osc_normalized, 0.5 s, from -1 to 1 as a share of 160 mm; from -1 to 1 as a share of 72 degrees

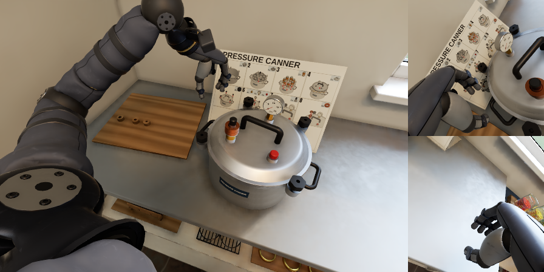R 482 -300 98, 0 0 -100, 96 27 0, 34, tips 16 22 124, 21 71 125, 4 72 125, -13 72 121, -28 74 109. L 484 297 273, 0 0 -100, -96 27 0, 46, tips 15 -16 125, 24 -77 125, 6 -77 126, -10 -40 66, -22 -40 59. Base. Head 37 47. Camera 114 48 564, 55 41 -73, 60 -80 0

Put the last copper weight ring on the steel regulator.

done
